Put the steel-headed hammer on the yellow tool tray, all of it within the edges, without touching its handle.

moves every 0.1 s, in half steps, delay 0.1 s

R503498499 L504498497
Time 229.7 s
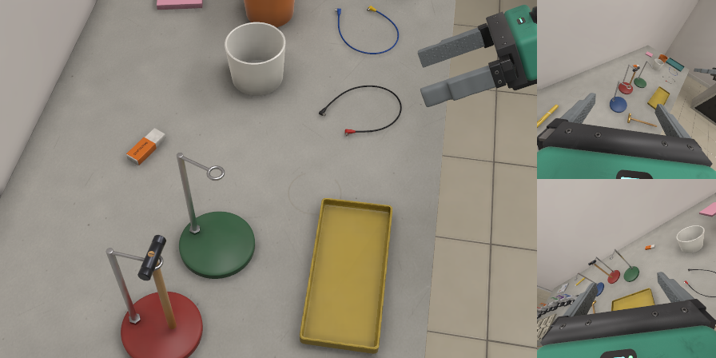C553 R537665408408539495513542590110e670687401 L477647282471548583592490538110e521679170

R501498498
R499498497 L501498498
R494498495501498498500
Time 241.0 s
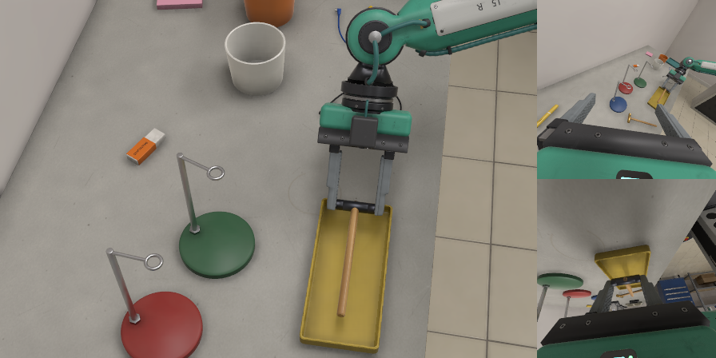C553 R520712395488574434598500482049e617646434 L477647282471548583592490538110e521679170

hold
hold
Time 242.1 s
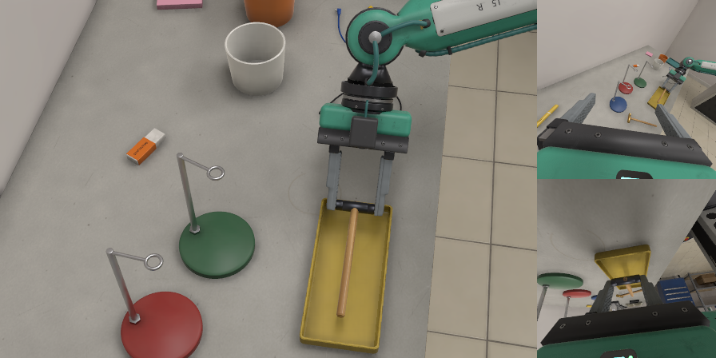C553 R520713395488574434598500482049e616646434 L477647282471548583592490538110e521679170

R504524500
R503520499
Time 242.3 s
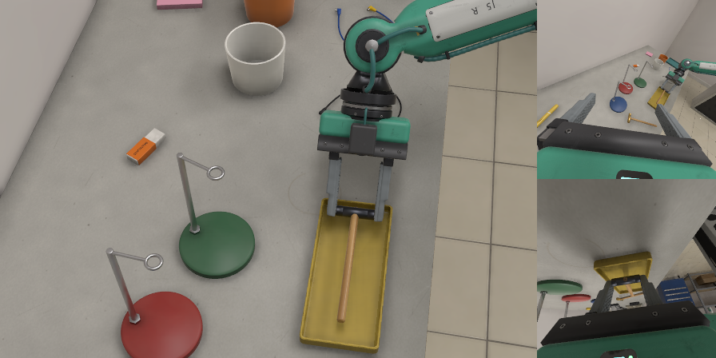C553 R520716395488574434598500482049e615644435 L477647282471548583592490538110e521679170

R504516497
R501510498
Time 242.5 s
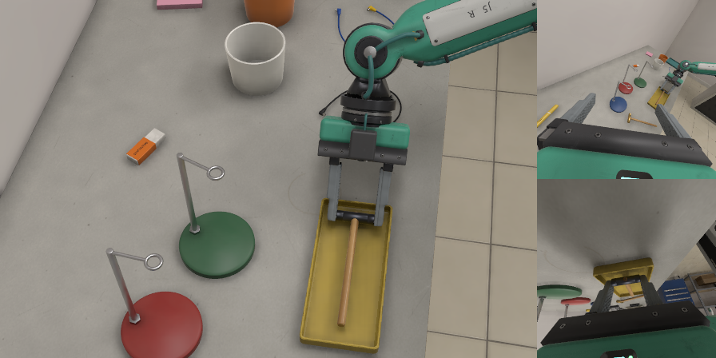C553 R520719395488574434598500482049e613642435 L477647283471548583592490538110e521679170

R503506499
hold
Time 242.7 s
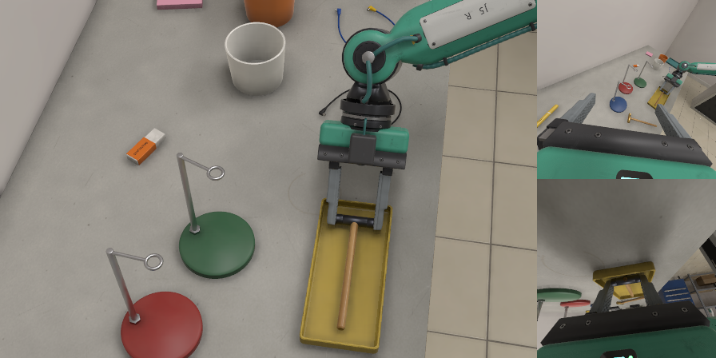C553 R520720395488574434598500482049e612641435 L477647282471548583592490538110e521679170

hold
R504498497500500500510
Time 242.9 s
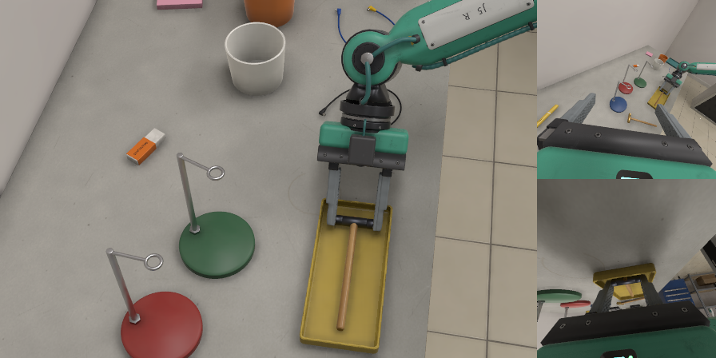C553 R520721395488574434598500482049e611640435 L477647282471548583592490538110e521679170

R504498497500500500508
hold
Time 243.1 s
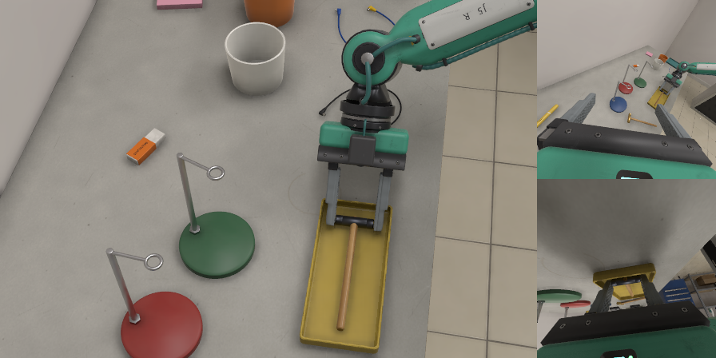C553 R520721395488574434598500482059e611640435 L477647282471548583592490538110e521679170

hold
R503494499
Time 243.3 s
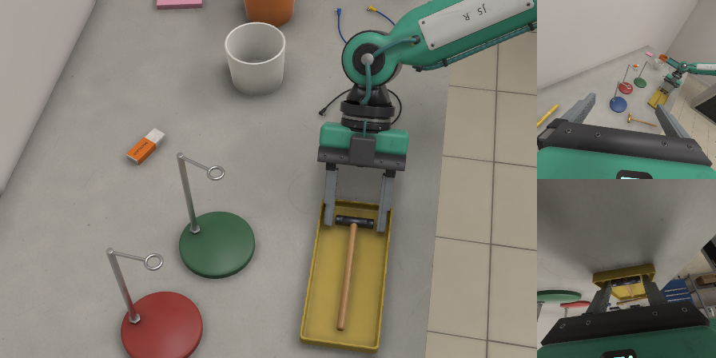C553 R520721395488574434598500482057e611640435 L477647282471548583592490538110e521679170

R503480499
R504462502
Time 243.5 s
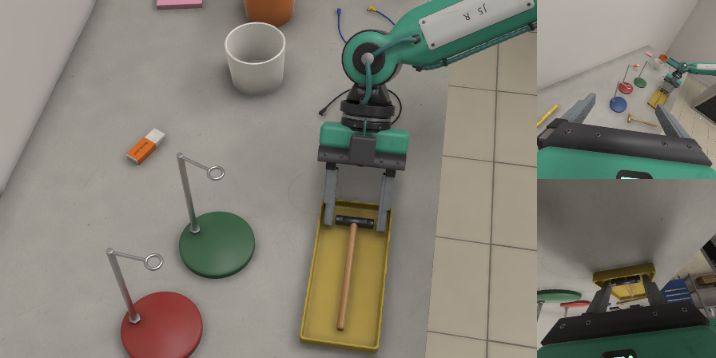C553 R520720395488574434598499482057e612641435 L477647282471548583592490538110e521679170

R505442504
R505430509500500500540e529528498
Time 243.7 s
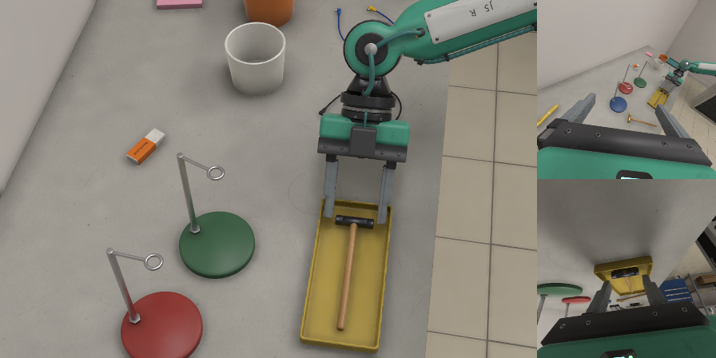C553 R520716396488574434598500482057e615644435 L477647282471548583592490538110e521679170

R506424516500500500540e523520498
R508426521500500500540e514514498
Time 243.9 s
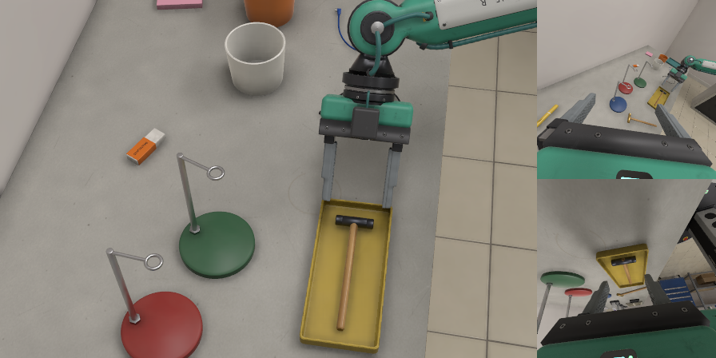C553 R521708397488574434598500482076e618648434 L477647282471548583592490538110e521679170

R507434523500500500523
R507450523
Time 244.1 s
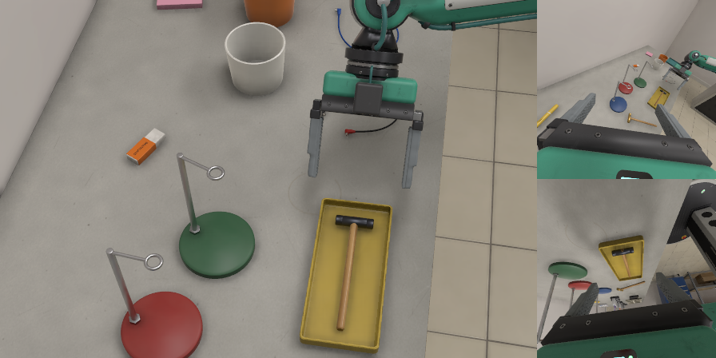C553 R521700400488574434598500482110e621651434 L477647282471548583592490538110e521679170

R506464516
R505478509
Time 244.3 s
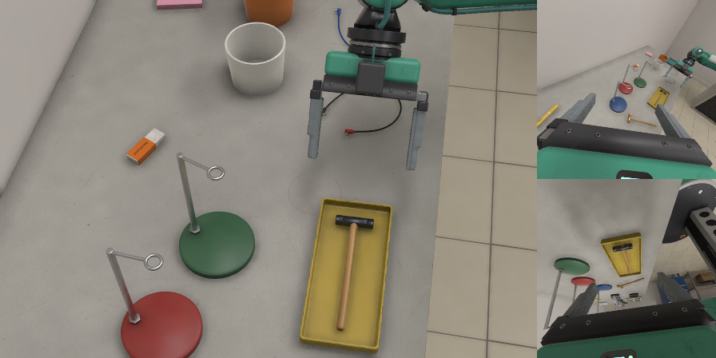C553 R522695403488574434598500481109e622652433 L477647282471548583592490538110e521679170

R503488504
hold
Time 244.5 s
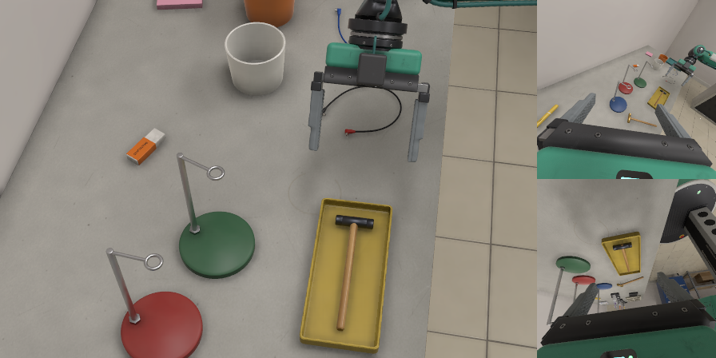C553 R522694404488574434598500482109e622652433 L477647283471548583592490538110e521679170

hold
hold
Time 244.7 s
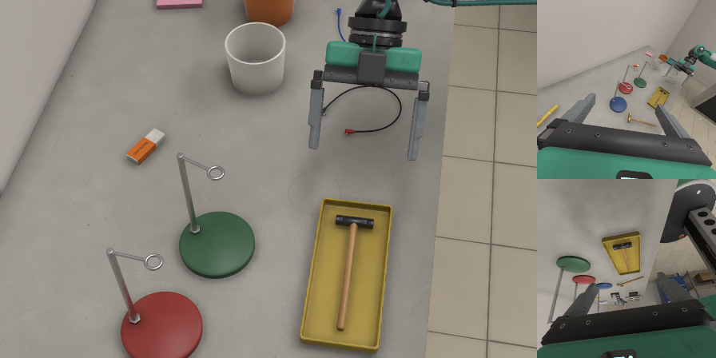C553 R522693404488574434598500482109e622652433 L477647282471548583592490538110e521679170

hold
hold
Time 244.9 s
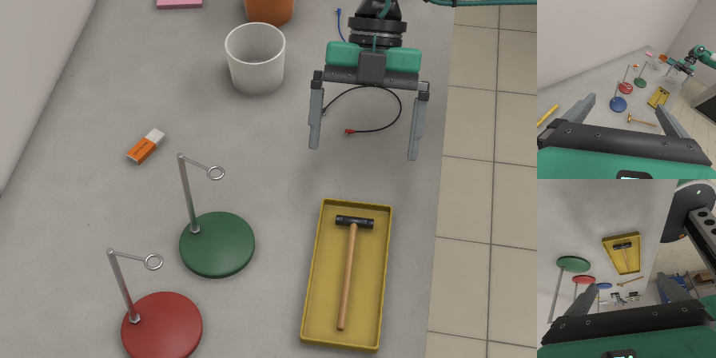C553 R522693404488574434598500482109e622652433 L477647282471548583592490538110e521679170

hold
hold
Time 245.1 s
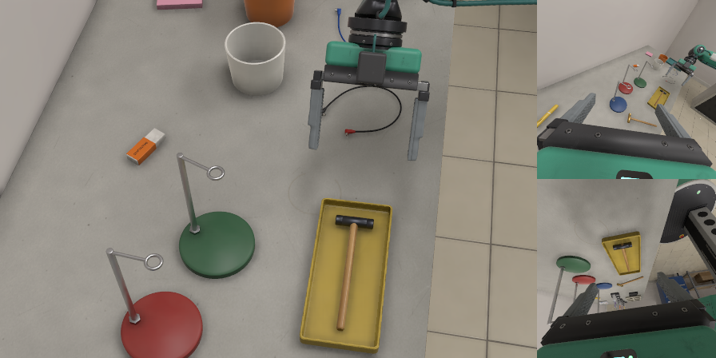C553 R522693404488574434598500482109e622652433 L477647282471548583592490538110e521679170

hold
hold
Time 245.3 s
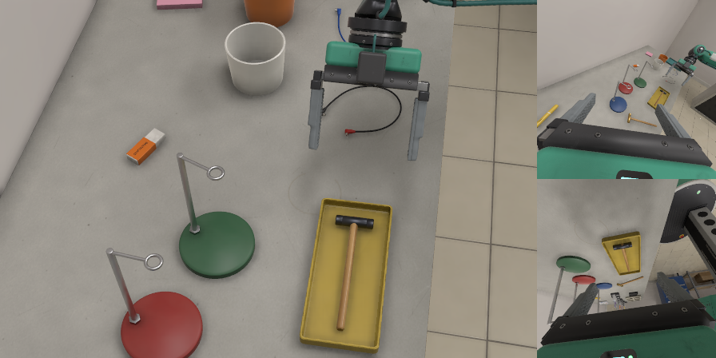C553 R522693404488574434598500482109e622652433 L477647282471548583592490538110e521679170

done
